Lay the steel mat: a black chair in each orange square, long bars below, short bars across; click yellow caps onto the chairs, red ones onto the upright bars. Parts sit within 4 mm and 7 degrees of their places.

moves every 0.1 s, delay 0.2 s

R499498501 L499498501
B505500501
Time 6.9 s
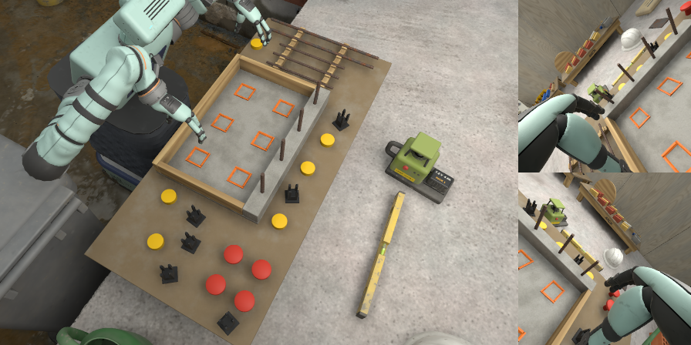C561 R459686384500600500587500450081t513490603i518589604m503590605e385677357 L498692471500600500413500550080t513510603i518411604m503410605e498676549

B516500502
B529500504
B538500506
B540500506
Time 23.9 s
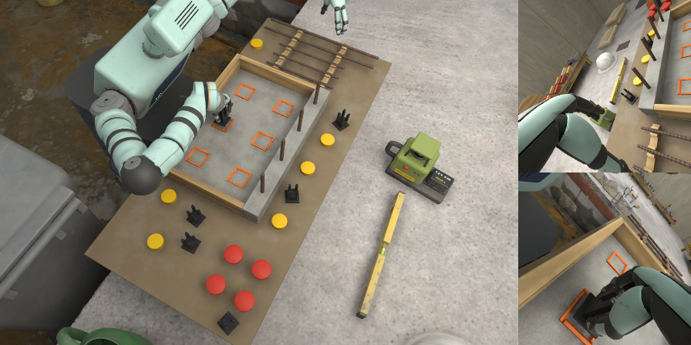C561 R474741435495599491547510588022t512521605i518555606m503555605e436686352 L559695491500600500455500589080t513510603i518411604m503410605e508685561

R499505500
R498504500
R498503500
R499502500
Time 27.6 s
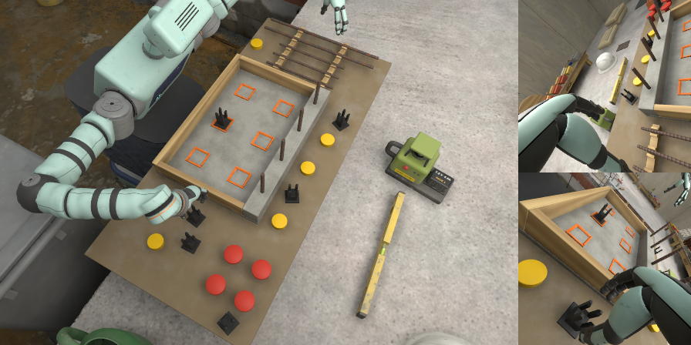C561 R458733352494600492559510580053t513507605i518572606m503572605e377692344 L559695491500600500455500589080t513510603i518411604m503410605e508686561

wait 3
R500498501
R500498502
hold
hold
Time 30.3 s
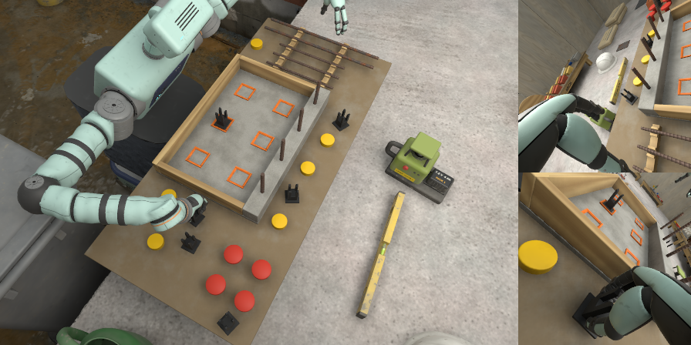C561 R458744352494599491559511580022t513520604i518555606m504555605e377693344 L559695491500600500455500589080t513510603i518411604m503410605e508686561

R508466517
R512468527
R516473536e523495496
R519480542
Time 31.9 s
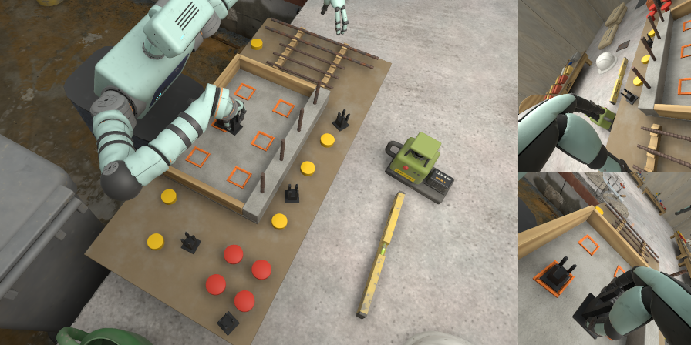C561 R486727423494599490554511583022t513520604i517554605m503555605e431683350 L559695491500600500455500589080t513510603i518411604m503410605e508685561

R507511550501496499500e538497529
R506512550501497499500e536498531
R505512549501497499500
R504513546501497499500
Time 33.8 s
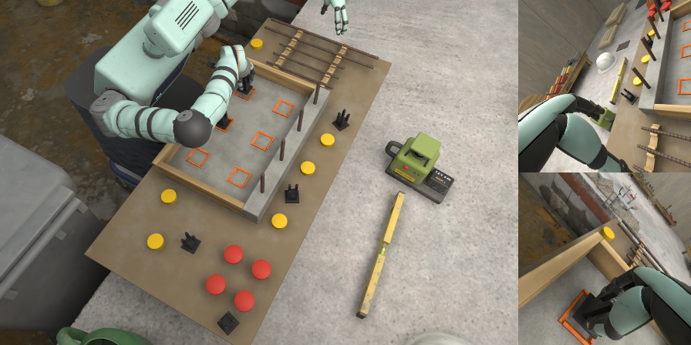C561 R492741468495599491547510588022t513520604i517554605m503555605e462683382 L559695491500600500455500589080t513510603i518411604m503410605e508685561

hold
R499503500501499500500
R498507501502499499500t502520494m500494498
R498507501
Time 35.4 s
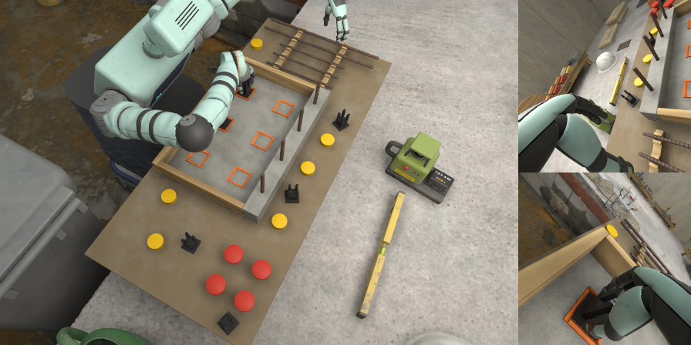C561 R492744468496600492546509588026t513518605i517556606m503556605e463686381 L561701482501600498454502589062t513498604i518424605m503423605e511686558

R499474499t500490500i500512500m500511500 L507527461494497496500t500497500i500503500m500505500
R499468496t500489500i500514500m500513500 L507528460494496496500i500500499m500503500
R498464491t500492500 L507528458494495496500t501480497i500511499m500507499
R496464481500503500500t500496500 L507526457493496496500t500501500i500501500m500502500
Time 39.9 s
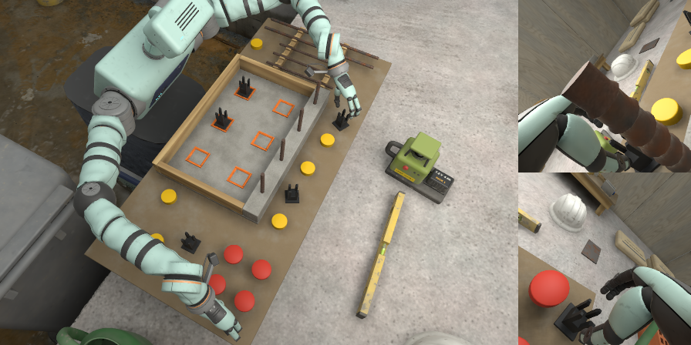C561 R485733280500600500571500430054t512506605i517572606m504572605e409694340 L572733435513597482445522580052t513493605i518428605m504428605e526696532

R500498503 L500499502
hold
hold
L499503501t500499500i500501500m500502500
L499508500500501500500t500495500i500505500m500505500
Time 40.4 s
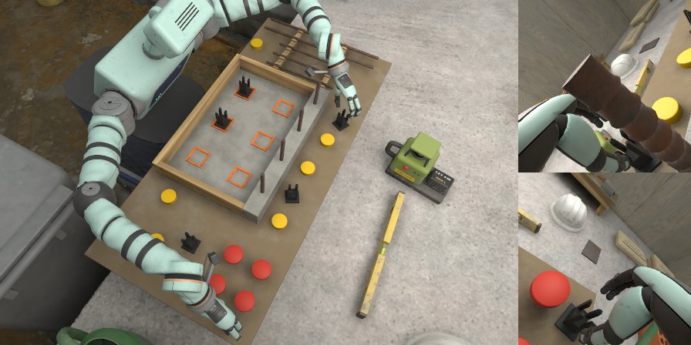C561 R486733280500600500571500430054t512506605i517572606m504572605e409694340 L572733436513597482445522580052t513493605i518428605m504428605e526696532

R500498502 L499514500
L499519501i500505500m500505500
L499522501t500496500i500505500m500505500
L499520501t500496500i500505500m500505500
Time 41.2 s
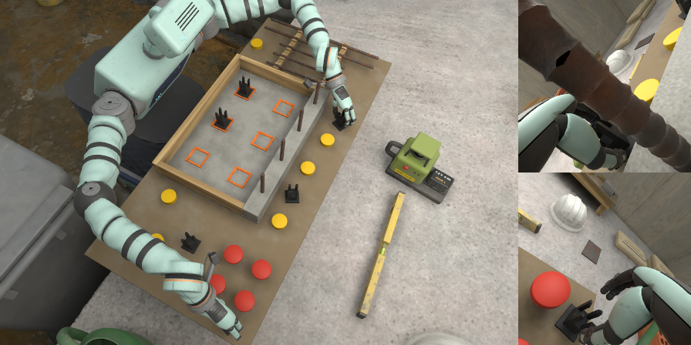C561 R486733281500600500571500430054t512506605i517572606m504572605e409694340 L572747435512597481445522581034t513485605i518438605m504439605e527701532

Lt500495500i500505500m500505500
L499498501t500495500i500505500m500505500
L499494501t499500500i500506500m500505500
L499489501t500495499i500503499m500501499
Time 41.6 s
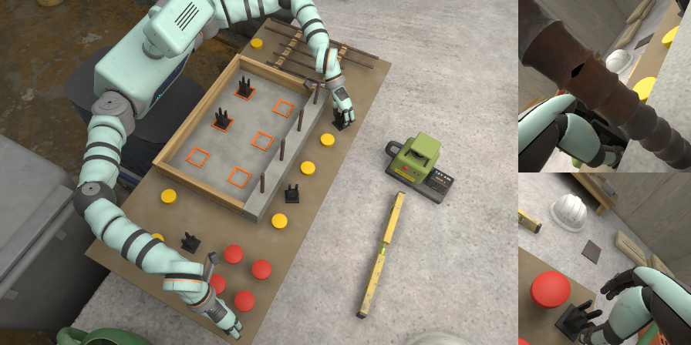C561 R486733281499600500571500430054t512506605i517572606m504572605e409694340 L572747435512598482445522581025t513482605i518443606m504444606e527701532

L498481501t501487497i500506498m500503498
L497473501t502478494i499509496m500504497
L495465500i499510496m500505498
L491458499500501500500t502480494i499512496m500507498
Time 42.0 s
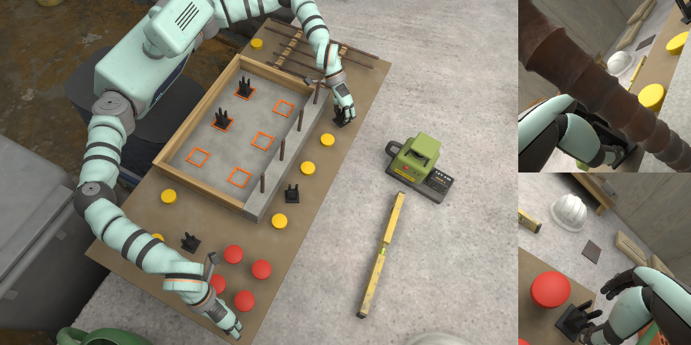C561 R486733281500600500571500430054t512506605i517572606m504572605e409694340 L571740436512598482445522581023t513480605i518445605m504445605e527698532

L485454497501504500500
L480452495501507500500
L473454494500508500500
L466458492500509501500e495483494
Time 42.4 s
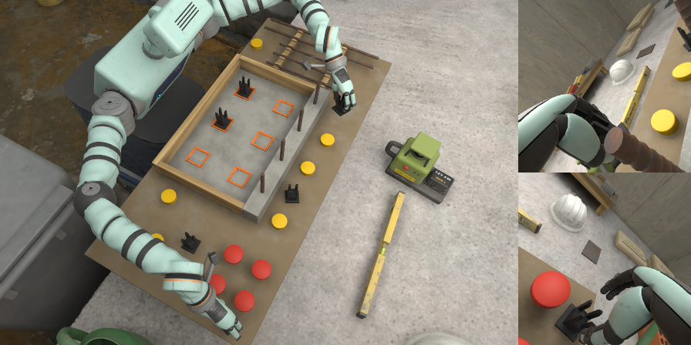C561 R486733281500600500571500430054t512506605i517572606m504572605e409694340 L566721434511598482450521584022t513480604i517445605m503445605e525691532

L461465491501511501500e496484492
L456471490501512500500e497487491
L453478490501512500500
L451483489501512501500
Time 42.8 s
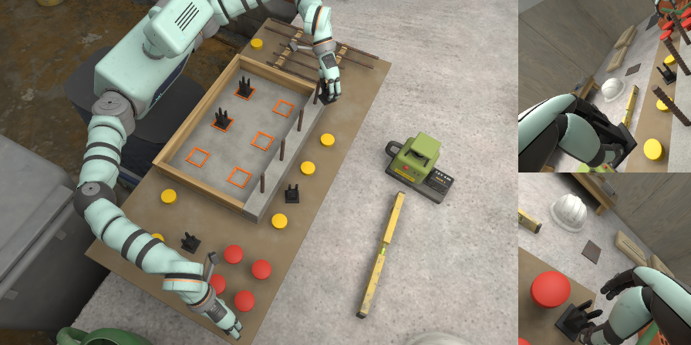C561 R486733280499600500571500430054t512506605i517572606m504572605e409694340 L549706429508598481464520591022t513480604i517445605m503445605e523684530

L449490488501513501500
L449495488501514501500t500481494
L449499488501514501500
L449504488502514501500
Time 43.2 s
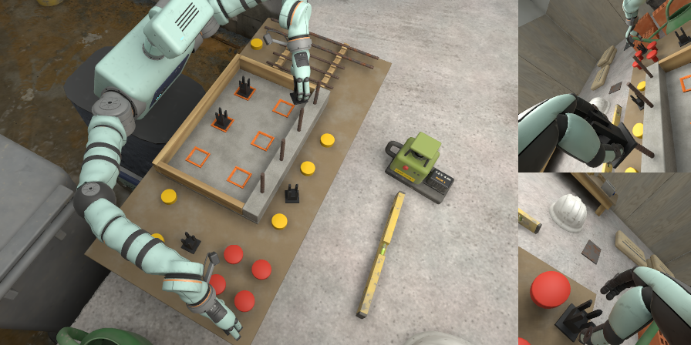C561 R486733280500600500571500430054t512506605i517572606m504572605e409694340 L527701424504598482482519597022t513480604i517445605m503445605e522680526

L450507487502514501500
L450509487501514501500e501499477
L450511487501513500500e500498476
L451512487501513500500e500500473
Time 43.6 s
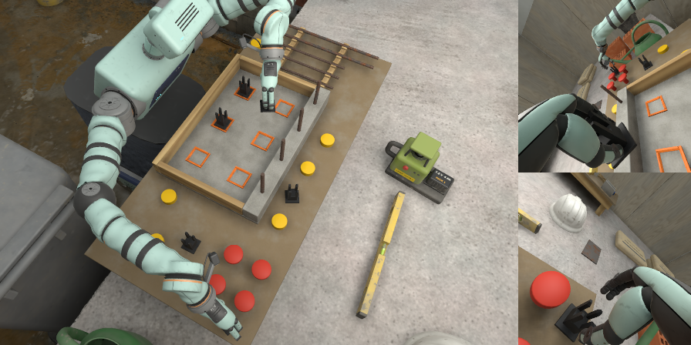C561 R486733280499600500571500430054t512506605i517572606m504572605e409694340 L504705418500599484503516599022t513480604i517445605m503445605e522678518

L452514486501513501500
L453517486501513501500
L454519485500512500500
L455522486500512500500
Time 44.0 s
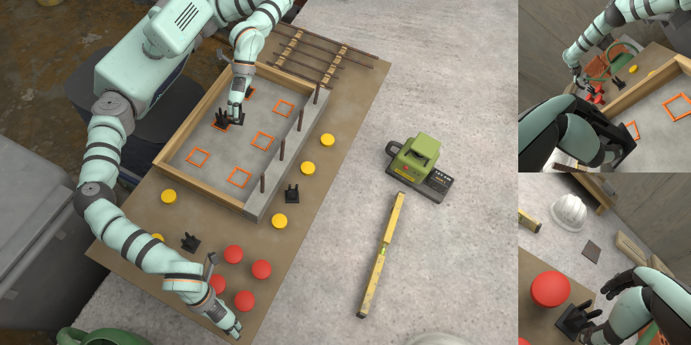C561 R486733280499600500571500430054t512506605i517572606m504572605e409694340 L483712411497599487523514596022t513480604i517445605m503445605e522678505

L457526487501511500500
L461529488501510500500
L467532490500509500500
L475533492500508500500
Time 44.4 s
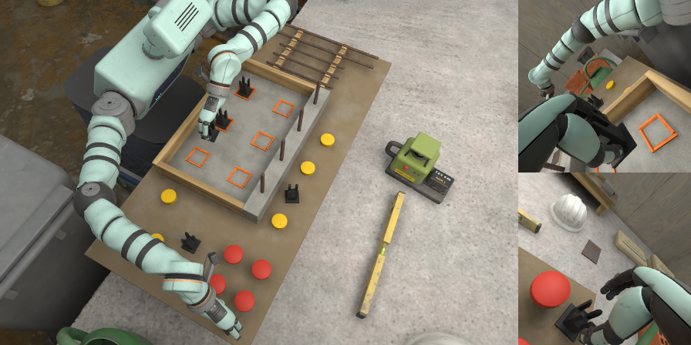C561 R486733280500600500571500430054t512506605i517572606m504572605e409694340 L464724404496599489539512591022t513480604i517445605m503445605e519682489

L484528496500506500500
L491522499
L496517500500501500500
L498511501500501500500
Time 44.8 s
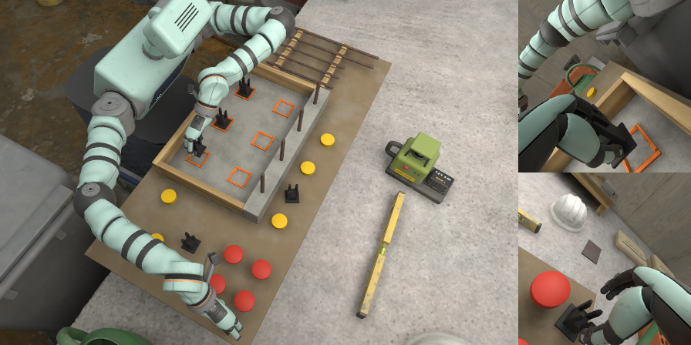C561 R486733280499600500571500430054t512506605i517572606m504572605e409694340 L456737402495599490547511588022t513480604i517445605m503445605e518689481

L499505501e501505499
Le500501500
hold
hold
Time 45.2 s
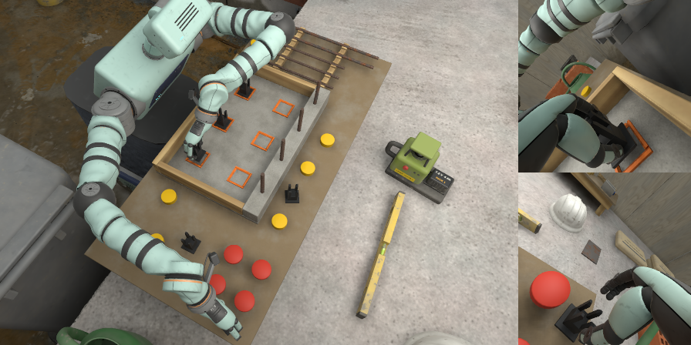C561 R486733280500600500571500430054t512506605i517572606m504572605e409694340 L456740401495599490547511587022t513480604i517445605m503445605e518691480

L500503502496501500500
L500506503493502501500
L500507503
L500505502
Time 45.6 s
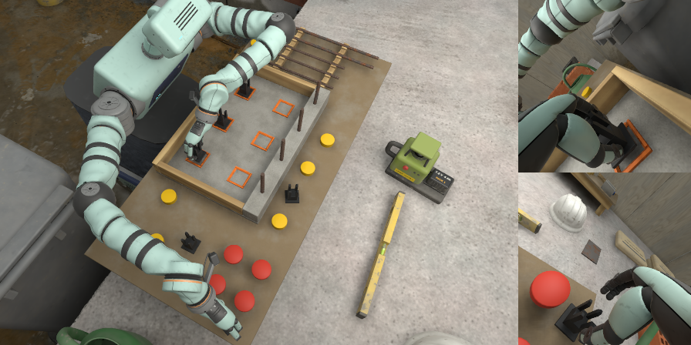C561 R486733280499600500571501430054t512506605i517572606m504572605e409694340 L456742401494599485549516586022t513480604i517445605m503445605e520694481

L499504501
L499503501
R499498502
hold
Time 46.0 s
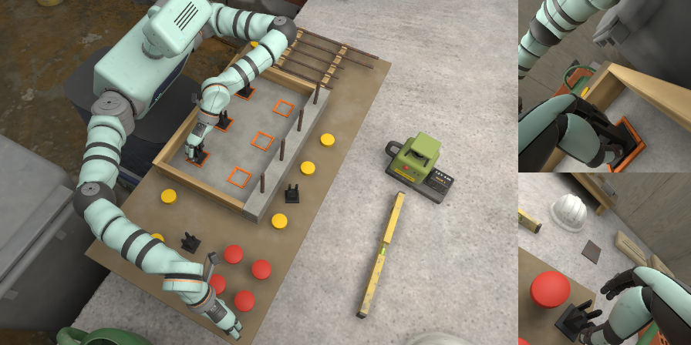C561 R486733280500600500571500430054t512506605i517572606m504572605e409694340 L456745401494599484549517586022t513480604i517445605m503445605e520696481

hold
R499502502t500505500i500497500m500495500 Lt500490498i500506499m500504499
R499506502 L499498501t500501500i500501500m500501500
R499513502i500496500m500495500 Li500499500m500499500
R499518502t500504500i500496500m500495500 L499497501t500501500i500498500m500498500
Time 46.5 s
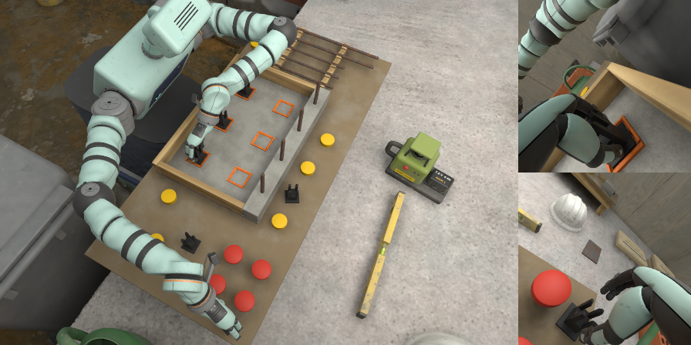C561 R486735281499600500571500430048t512509605i517570606m504569605e408694340 L456745402494599484549517586023t512480604i517444605m503445606e520696481

R499520502t500504500i500496500m500495500 L499493502t500501500i500497500m500497500
R499519502t500504500i501495500m500495500 L500488502t500502500i500497500m500497500
R499514502t500504500i501495500m500495500 L500481501t500507500i500492500m500491500
R499508502t500504500i500494500m500495500 L500474501499499500500t500512500i500487500m500487500
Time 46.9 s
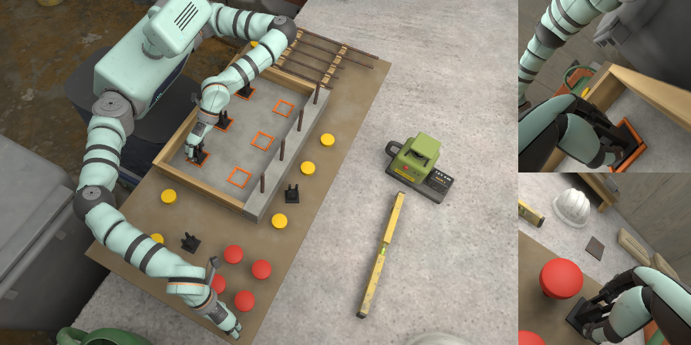C561 R486745281499600500571501430039t513513605i517566606m504563605e408697339 L456742402494599484549517586028t512482604i517442605m503442606e520694482

Rt500504500i500494500m500495500 L503470503500495500500t500509500
Rt500504500i500494500m500495500 L508470506501491500500
R500498501t500505500i500493500m500495500 L517476510501489499500i501497500
Rt500505500i500493500m500495500 L525484515501487499500
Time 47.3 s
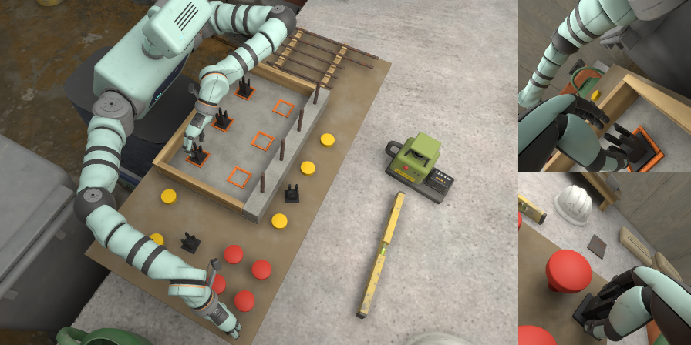C561 R485747281500600500571500430028t513517605i518559606m504557605e407698339 L458730402495599484542517589050t512492605i517430605m503430606e519685485

R500498502t500500499i500493500m500497500 L532491519501484500500
Rt500505499i500496499m500499499 L535496521502482500500
R499494502t501513497i499493497m500497498 L534499523502482499500
R499488502t502521495i499490496m500496498 L532501523502482499500
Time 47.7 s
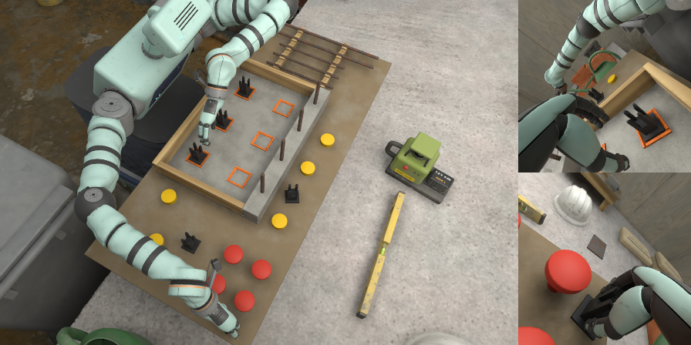C561 R486747281500600500571500430025t512517605i518554606m504554605e408698339 L471726410499599485520515597051t512493604i518428605m503429606e521680498

R498480504t502521494i499489496m500495498 L530501523502481500500
R496473507t502520494i500487496m500494498 L529501523502481500500e500494526
R492467516 L528501523502481500500e497492524
R490465526e483485503 L527500523502481500500e498495523
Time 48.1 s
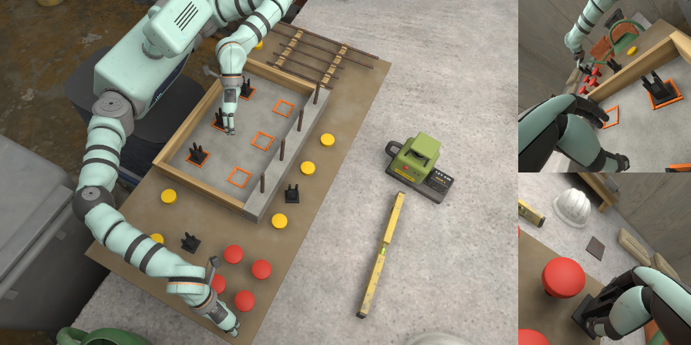C561 R485740282500600500571500430022t513520604i518554605m504555605e406696340 L486727420503599488492512599051t512493604i518428605m503429606e522677511

R491469537m500493498 L526500523502481500500
R493474546 L525500523502482500500
R497480552500499500500 L524501522502482500500
R500485555501497500500 L523501522502481500500
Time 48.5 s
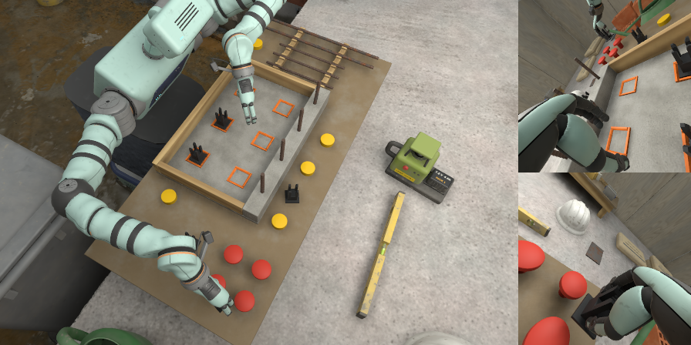C561 R481727297500600499571500430022t513520604i518554606m504555605e395690341 L498728430505600491464510593051t512493604i518428605m503429606e520675522

R503489556501495500500 L523500522502481500500
R505492556501494500500 L523500523502481501500
R506494557501494501500 L522499523501481501500
R507495557501494501500 L522500522501482501500
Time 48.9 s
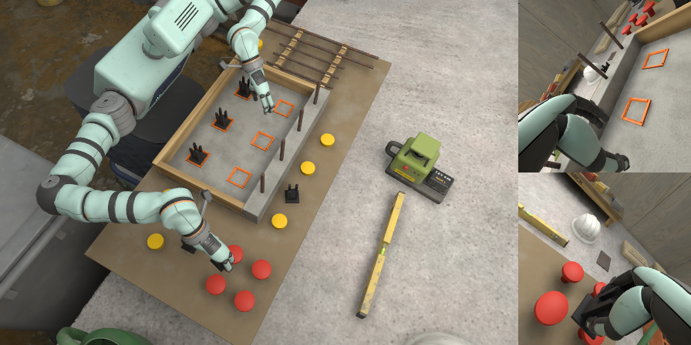C561 R482723320500600499575499434022t513520604i518554606m504555605e390689342 L508729440505600495439507579051t512493604i518428605m503429606e519674529

R508498557501493500500 L522500522502481501500
R508501557501493500500e514492501 L521499523502481501500
R508503556501493500500e518490502 L521499523501482501500
R508505556501493500500 L521499523501481501500
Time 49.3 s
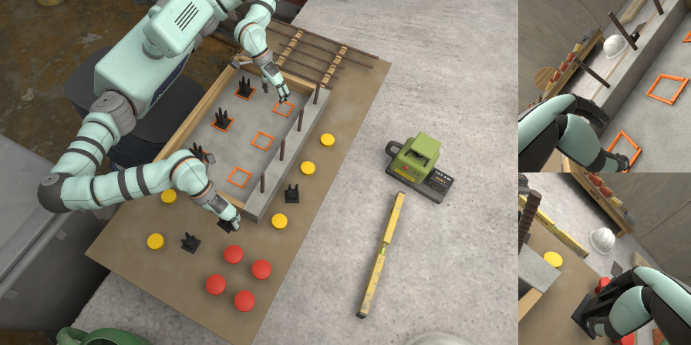C561 R486723345500600499581499442022t513520604i518554606m504555605e393686342 L518729449504600499419504558051t512493604i518428605m503429606e517674536

R507510555501494501500 L521499523501481501500
R506514553501495501500 L521499523501481501500
R504518548501495500500 L520499524501481501500
R503521542501496500500 L520499524501482501500
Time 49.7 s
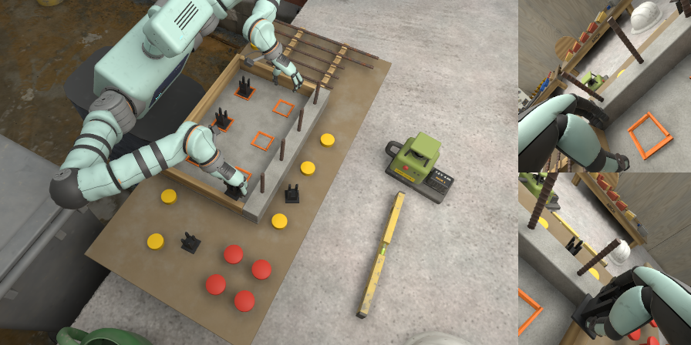C561 R489727368500600499586500449022t513520604i518554606m504555605e403683343 L528730460501600500405501532051t512493604i518428605m503429606e515674541

R501521532 L520498524500482501500
R500520522 L520499524500481501500
R499515512 L520498525501481501500
R499509505 L519498525501481501500
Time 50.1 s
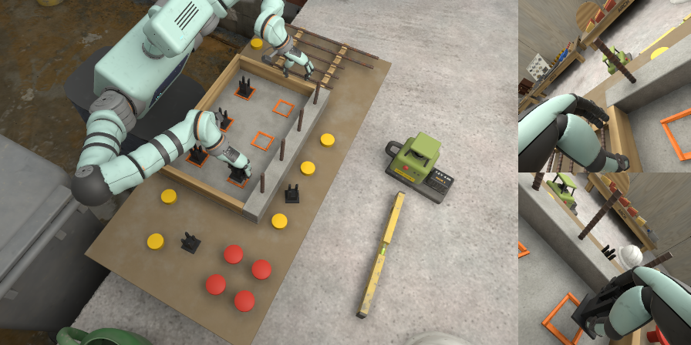C561 R490737383499600500588500452022t513520604i518554606m504555605e413683345 L537730470499600500400499504051t512493604i518428605m503429606e513676546

R499503502 L519498525500481501500
R499500501 L519498526500482501500
L520498528500482501500
L520498529500481501500
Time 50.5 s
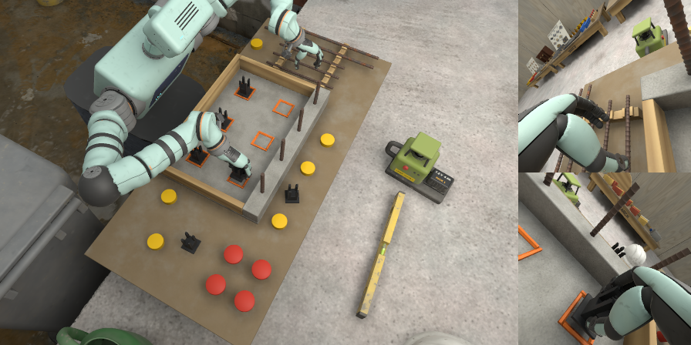C561 R490740384499600500588501452022t513520604i518554606m504555605e415684345 L546730482496600500403496475051t512493604i518428605m503429606e512677550

L519498530500481501500
L519497530499481501500
L520498531499481501500
L518498531500483501500
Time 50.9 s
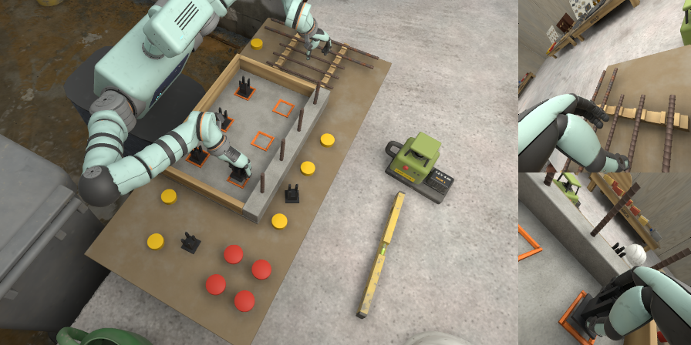C561 R490740384499600500588501452022t513520604i518554606m504555605e415684345 L555729495494600497415493448051t512493604i518428605m503429606e510680555

L510498519500490500500
L503498506
hold
hold
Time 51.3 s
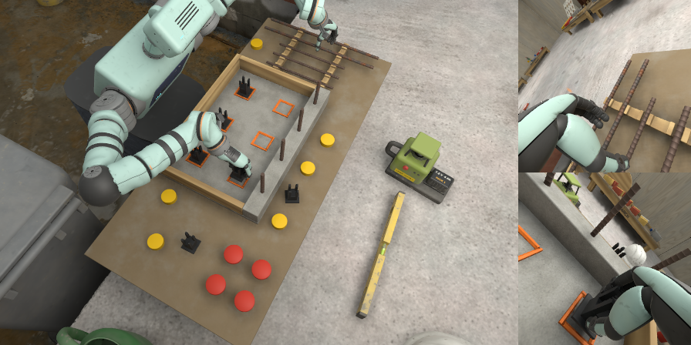C561 R490740384499600500588501452022t513520604i518554606m504555605e415684345 L561729503494600495424492435051t512493604i518428605m503429606e510681557

hold
hold
L498498499
R499499499
hold
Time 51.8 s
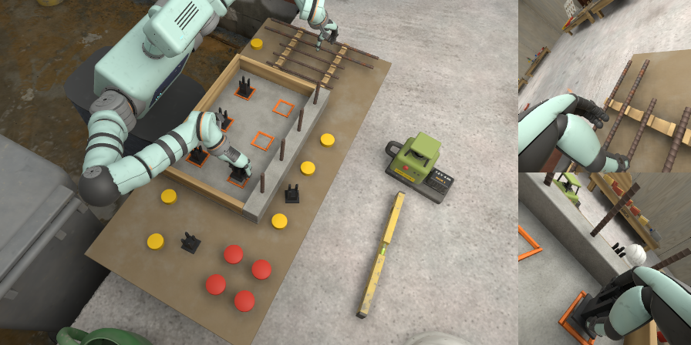C561 R490740384499600500588501452022t513520604i518554606m504555605e415684345 L561729503494600495424493435051t512493604i518428605m503429606e510681557

hold
hold
L508499516500491500500
L517501532499484501500
L520505537499483501500
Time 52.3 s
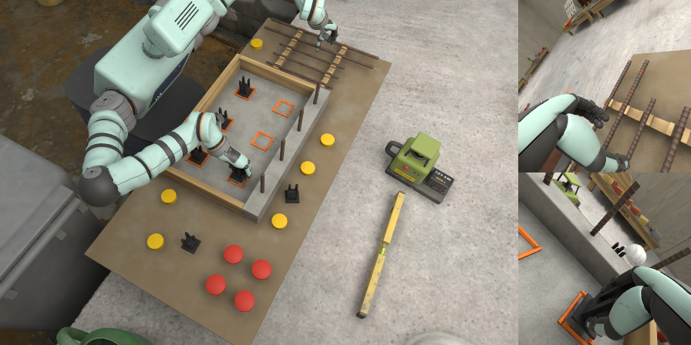C561 R490740384499600500588501452022t513520604i518554606m504555605e415684344 L561729504494600495425493434051t512493604i518428605m503429606e509681557

L518508535499484500500
L513512527499486500500
L508515518499489500500
L503513510500493500500
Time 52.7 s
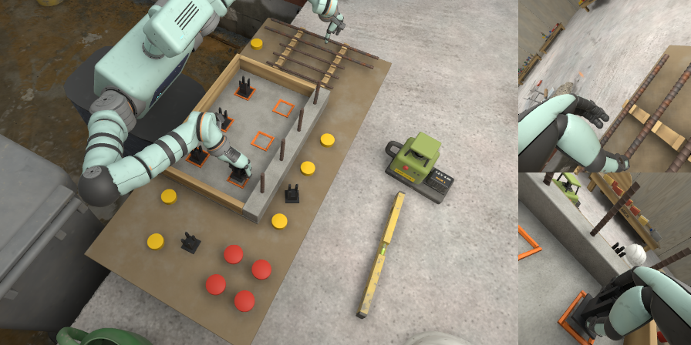C561 R490740384499600500588501452022t513520604i518554606m504555605e415684344 L570733519494599492445490417051t512493604i518428605m503429606e509685560

L500509504500496500500
hold
hold
hold
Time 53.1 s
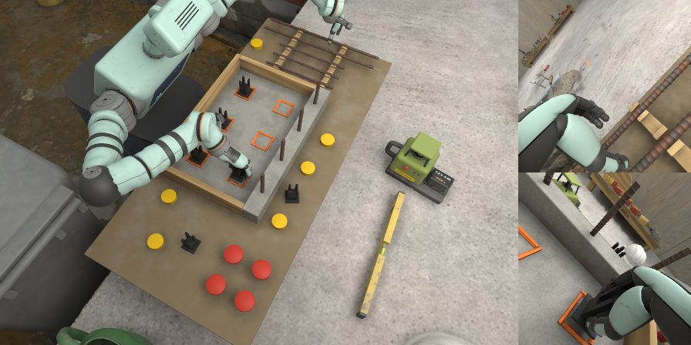C561 R490740384499600500588501452022t513520604i518554606m504555605e415684344 L572739523494599490453489412051t512493604i518428605m503429606e509686560

R499501500498498499500t503519495i498486495m500492497
R499505500497497499500
R498506500
R498505500
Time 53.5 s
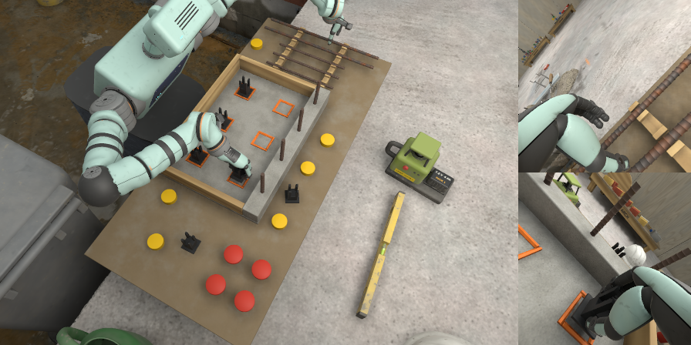C561 R490741384500600498589499454022t513520604i517554606m504554605e415685344 L572739523495599490453489412051t512493604i518428605m503429606e509686560

R499504500 L499498500
R499503500
hold
Rt500520494m500494497
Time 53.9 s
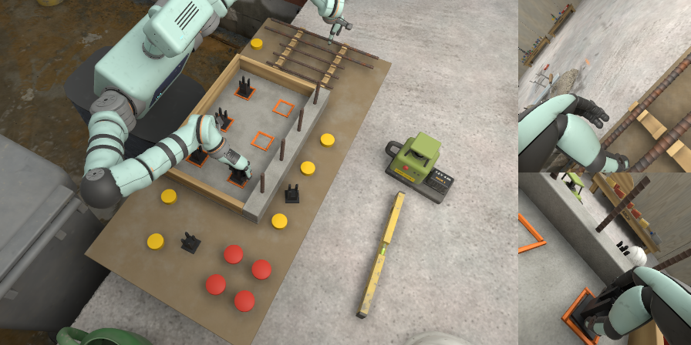C561 R490744384500600497589498455022t514520605i516554605m503553605e415686344 L572739523495599490453489413051t512493604i518428605m503429606e509686560

hold
hold
R499497500500499500500
R499494500500498500500
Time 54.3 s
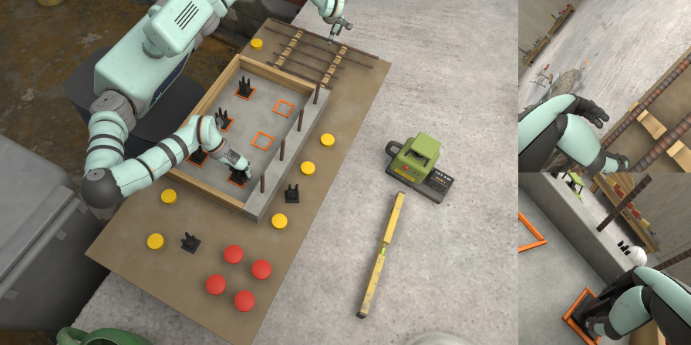C561 R490744384500600497589499455022t513520604i516554605m503554605e415686344 L572739523494599490453489413051t512493604i518428605m503429606e509686560

R498491500501497499500
R498488500501496499500
R499490500
R500494500500499500500
